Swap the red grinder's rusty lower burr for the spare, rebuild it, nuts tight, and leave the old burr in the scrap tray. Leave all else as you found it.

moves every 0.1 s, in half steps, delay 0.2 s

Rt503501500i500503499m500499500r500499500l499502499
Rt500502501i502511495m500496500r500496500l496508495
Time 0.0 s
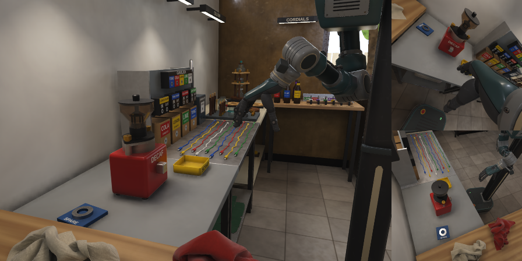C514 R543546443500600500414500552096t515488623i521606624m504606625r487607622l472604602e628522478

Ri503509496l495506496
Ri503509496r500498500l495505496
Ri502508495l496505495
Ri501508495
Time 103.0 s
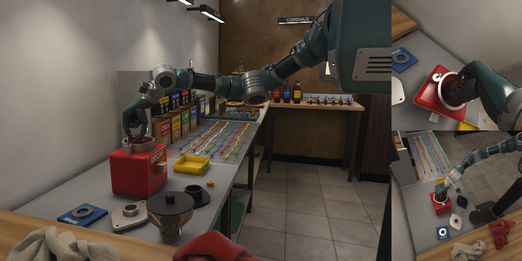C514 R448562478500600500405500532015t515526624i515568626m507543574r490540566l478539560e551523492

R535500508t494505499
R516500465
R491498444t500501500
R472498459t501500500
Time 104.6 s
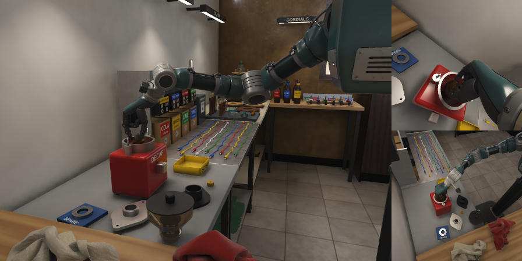C514 R448562478500600500405500532015t515526624i515568626m507543574r490540566l478539560e551523493

R535498508t494504500
R516500465
R491500444t499501500
R470498458
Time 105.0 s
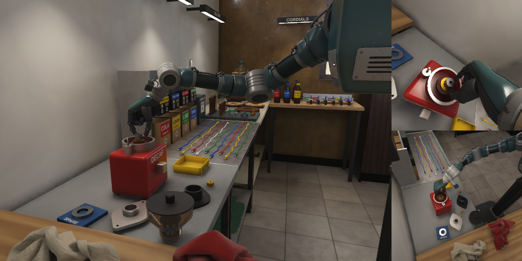C514 R453561484500600500405500533015t515525624i515568626m507543574r490540566l478539560e556523496

R468498489
R487496532
R512498551e517488525
R533498539
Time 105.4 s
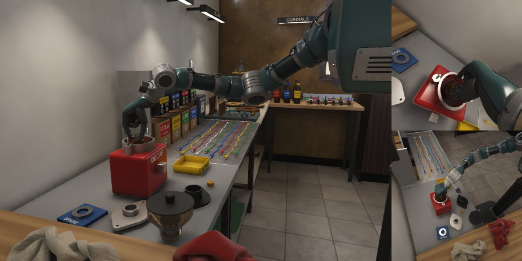C514 R448562478500600500405500532015t515526625i515568626m507543574r490540566l478539560e551523492

R535500510
R516500465
R489498444
R472498459
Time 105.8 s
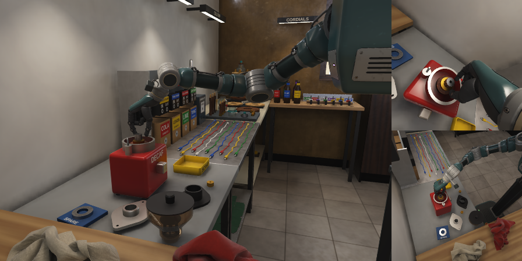C514 R453562484500600500406500533015t515526625i515568626m507543574r490540566l478539560e556523496

R468498489
R487498532
R512498551
R533500539
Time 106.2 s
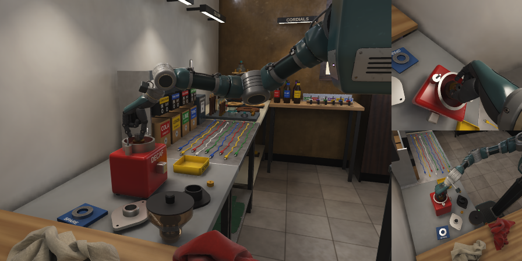C514 R447561478500600500405500532015t515526625i515568626m507543574r490540566l478539560e551523493

R537500515
R525500494
R510498491
hold
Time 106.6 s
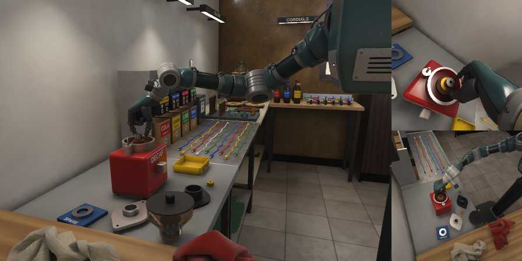C514 R454562485500600500405500533015t515526625i515568626m507543574r490540566l478539560e557523497

hold
R493500472
R483500450
R472498459
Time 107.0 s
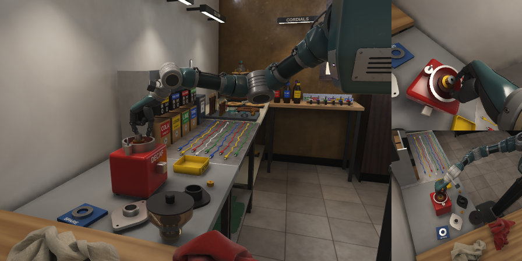C514 R454561484500600500405500533015t515526624i515568626m507543574r490540566l478539560e557523496

R468498489
R488498530
R512498551e518486523
R531498538
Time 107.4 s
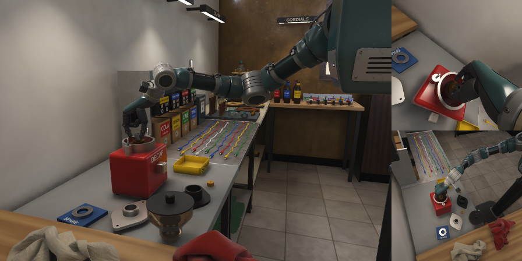C514 R448562478500600500405500532015t515526625i515568626m507543574r490540566l478539560e551523492

R535500510
R516502465
R491498444
R472498459
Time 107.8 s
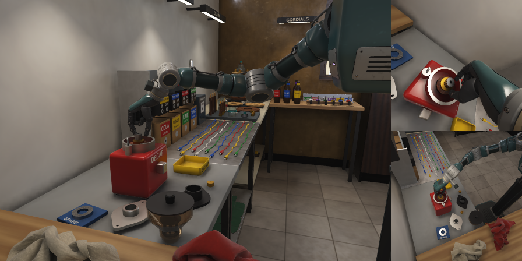C514 R453562484500600500405500533015t515525625i515568626m507543574r490540566l478539560e556522496

R468498489
R487498532
R512498551
R533498539
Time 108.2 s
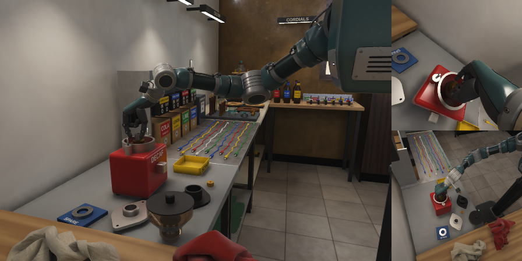C514 R448562478500600500405500532015t515526625i515568626m507543574r490540566l478539560e551523492

R535498508
R514500465
R491498444
R472498459
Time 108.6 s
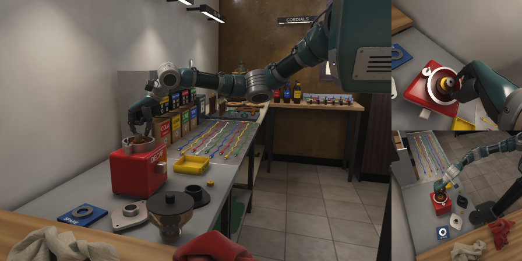C514 R453561484500600500406500533015t515526625i515568626m507543574r490540566l478539560e556524495

R468498489
R487498532
R512498551e517488525
R533498539
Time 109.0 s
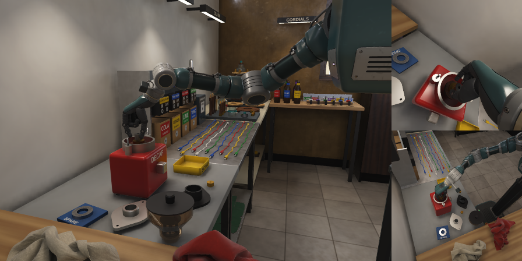C514 R448561478500600500405500533015t515526624i515568626m507543574r490540566l478539560e551523492

R535500510
R516500465
R491498444
R481498462
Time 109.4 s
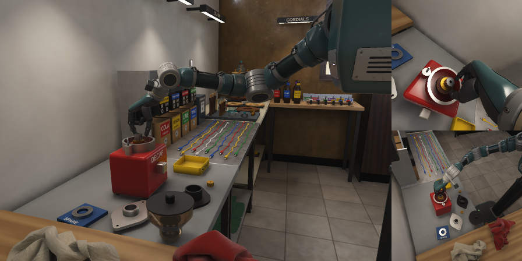C514 R453561484500600500406500533015t515526625i515568626m507543574r490540566l478539560e556523496

R485500493
R496500518
R504500520
R506500513
